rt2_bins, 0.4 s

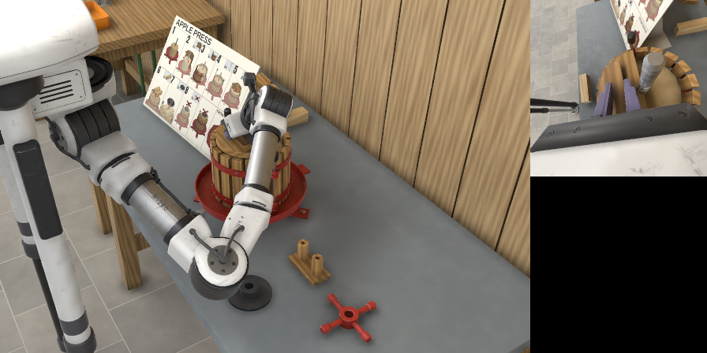R 591 76 243, -1 72 -70, 100 0 -1, 19. Base. Camera 11 -989 1048, 42 67 -61, 85 -53 0

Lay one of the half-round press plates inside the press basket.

0 128 129 127 130 128 130 254 128 128 128
